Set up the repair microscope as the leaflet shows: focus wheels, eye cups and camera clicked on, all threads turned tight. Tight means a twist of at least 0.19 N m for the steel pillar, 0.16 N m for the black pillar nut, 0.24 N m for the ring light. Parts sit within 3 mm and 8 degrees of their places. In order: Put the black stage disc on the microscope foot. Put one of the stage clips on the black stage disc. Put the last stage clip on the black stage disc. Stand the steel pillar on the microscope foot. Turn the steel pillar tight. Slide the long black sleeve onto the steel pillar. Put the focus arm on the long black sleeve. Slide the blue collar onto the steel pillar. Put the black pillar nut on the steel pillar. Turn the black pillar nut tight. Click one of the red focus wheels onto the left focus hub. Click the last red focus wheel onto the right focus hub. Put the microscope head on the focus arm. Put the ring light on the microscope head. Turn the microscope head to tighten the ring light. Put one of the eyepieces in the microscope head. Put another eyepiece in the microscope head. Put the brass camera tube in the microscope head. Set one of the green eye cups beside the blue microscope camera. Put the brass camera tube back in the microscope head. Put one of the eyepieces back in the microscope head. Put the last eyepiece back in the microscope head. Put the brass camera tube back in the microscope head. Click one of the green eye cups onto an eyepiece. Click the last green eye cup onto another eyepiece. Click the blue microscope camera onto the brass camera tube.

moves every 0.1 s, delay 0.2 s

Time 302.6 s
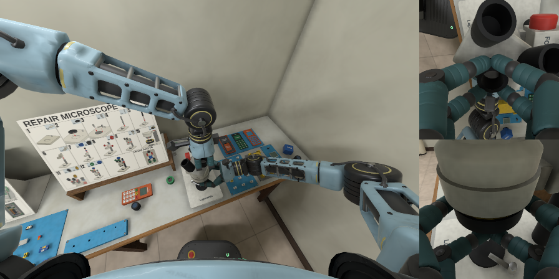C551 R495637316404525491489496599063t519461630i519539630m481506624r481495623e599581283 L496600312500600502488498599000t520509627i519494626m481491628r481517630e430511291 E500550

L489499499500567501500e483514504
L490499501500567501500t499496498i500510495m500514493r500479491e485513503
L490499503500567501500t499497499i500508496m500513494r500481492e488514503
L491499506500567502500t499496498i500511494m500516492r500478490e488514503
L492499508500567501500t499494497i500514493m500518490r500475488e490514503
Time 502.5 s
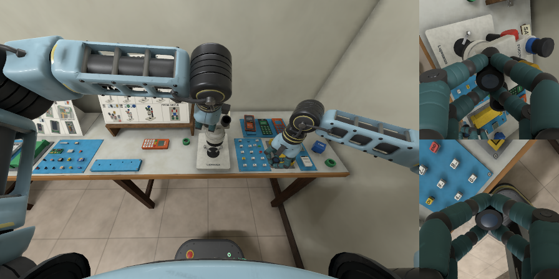C550 R565614320500600500566500425000t520495630i519509630m481509630r481491630e621553268 L501572333497585552523450583002t520509630i519491630m481494630r481507630e426523298 E500550

R472467501507505501500 L499490493t499506501i500496500m500493500r500506500
R462456502510508501500 L495480487498500500500t499511502i500489501m500486501r500513501
R456448501514511502500 L478471481492500500500t499511502i500487501m500485502r500514501
R452444501516512503500 L457468479484500499500t499508500i500489500m500489501r500512500
R451443501518513504500 L436476483477499498500t500503500i500495500m500495500r500505500
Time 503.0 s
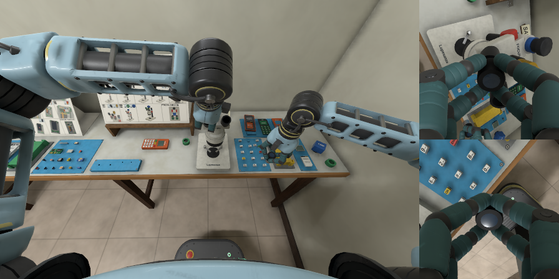C551 R557604321500600507562506422000t520495630i519509630m481509630r481491630e618550271 L501569331497586551523451584011t519515631i519487631m481489630r481512631e426521296 E500550

R450443502518514505500e474475527 L424488489472500498500i500499500m500499500r500501500
R450444503518514506500e470472527 L421502494470500498500t500499500i500501500
R450445504517513507500e466470526 L426511496472500498500
R450449506515511507500 L444520497479500499500
R453457509513509506500 L465524497486500500500
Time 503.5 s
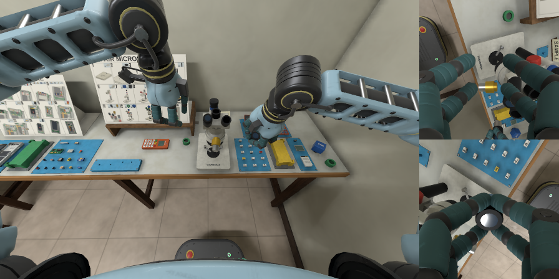C550 R536579324499594534544531416000t520495630i519509630m481509630r481491630e609541283 L475561325499598521523480595027t519522631i519478631m481479631r481522631e406525289 E500550

R464476513510507505500 L484518497
R478495514 L494509498
R490505510503502502500 L499502499499500501500
L501500499
R500502500501500501500
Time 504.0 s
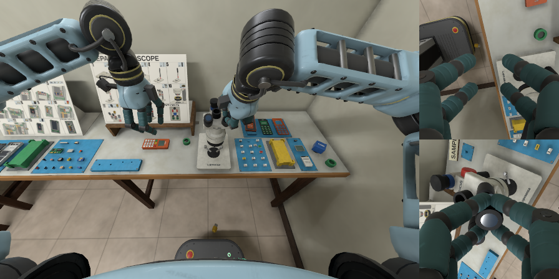C550 R518564329498586550530548418000t520495630i519509630m481509630r481491630e594532292 L460569324500600500523499597026t519521631i519479631m481479631r481521631e397532285 E500550

R501500499
hold
hold
hold
L501499499
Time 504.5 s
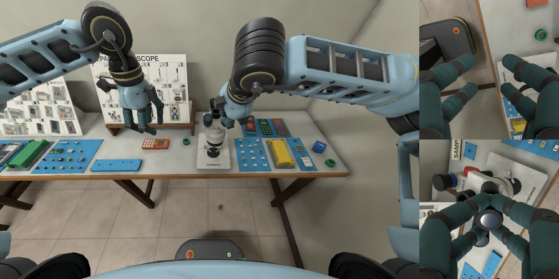C550 R517565330497586551529550418000t520495630i519509630m481509630r481491630e593532293 L460569324500600500523500597026t519521631i519479631m481479631r481521631e397532285 E500550

R502499499 L502499499
hold
hold
hold
hold
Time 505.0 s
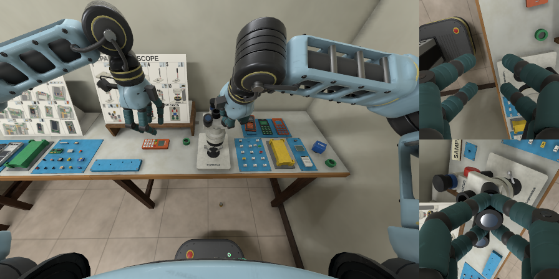C551 R517565330497586551529550418000t520495630i519509630m481509630r481491630e593532293 L460569324500600500523500597026t519521631i519479631m481479631r481521631e397532285 E500550

R500501499
R499502499501500500500
R499504500
R499505501
R499506501
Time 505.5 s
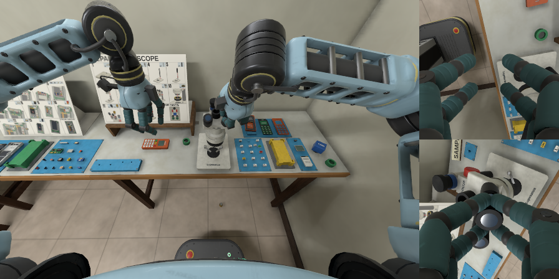C551 R517566331497585552529550419000t520495630i519509630m481509630r481491630e593533293 L460569324500600500523500597026t519521631i519479631m481479631r481521631e397532285 E500550

R499506502
R500505502
hold
hold
R500500499
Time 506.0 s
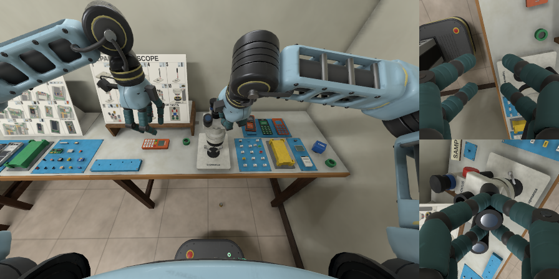C551 R517568332497585552529550419000t520495630i519509630m481509630r481491630e593534293 L460569324500600500523500597026t519521631i519479631m481479631r481521631e397532285 E500550

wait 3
R501502500
R501504501
R501506502
R500506503
R500505503501500500500
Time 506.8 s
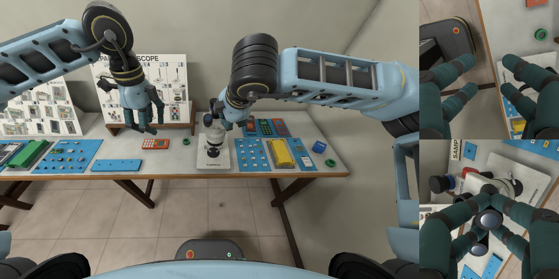C550 R517569332497585552529550419000t520495630i519509630m481509630r481491630e593534294 L460569324500600500523500597026t519521631i519479631m481479631r481521631e397532285 E500550

R500504502
hold
hold
hold
hold
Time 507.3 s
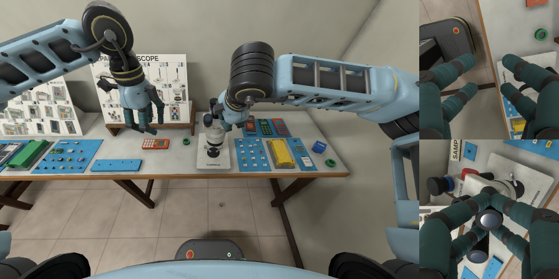C550 R517571334497585553529551419000t520495630i519509630m481509630r481492630e593535294 L460569324500600500523500597026t519521631i519479631m481479631r481521631e397532285 E500550

hold
R500500498
hold
hold
R501499499
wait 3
Rt499500499i500496498m500495498r500505498
Rt499491501i500505500m500505500r500495500
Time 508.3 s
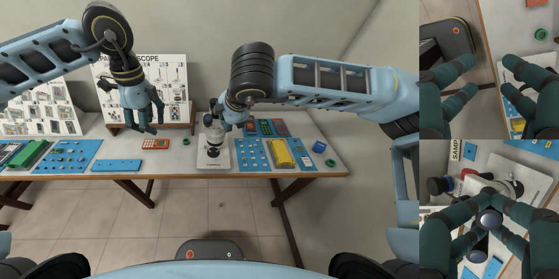C550 R517571334497585553529551419000t520495630i519509630m481509630r481492630e593535294 L460569324500600500523500597026t519521631i519479631m481479631r481521631e397532285 E500550

R500500499t499485501i500512501m500511501r500488501
Rt499485502i500513502m500512501r500488501
Ri500511502m500510501r500490501
Rt500497500i500504500m500504500r500496500
Ri500501500m500501500r500499500
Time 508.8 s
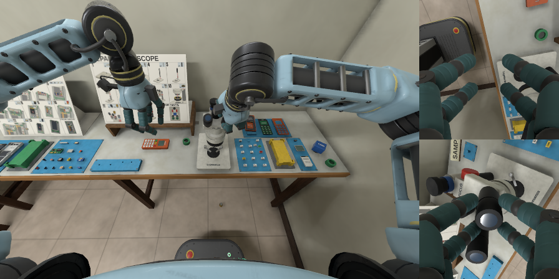C550 R517572334497585553529551419023t519480631i519519631m481519631r481481631e593535294 L460569324500600500523500597026t519521631i519479631m481479631r481521631e397532285 E500550

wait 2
R501496497
R501493495
R501488491
R501485489
R501485490
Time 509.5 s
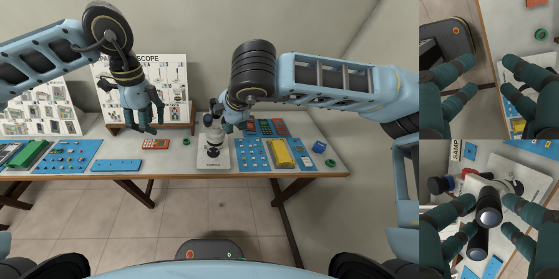C551 R517570333497585553529551419027t519479631i519522631m481522631r481479631e593535294 L460569324500600500523500597026t519521631i519479631m481479631r481521631e397532285 E500550

R501488492
hold
R500497497
hold
hold
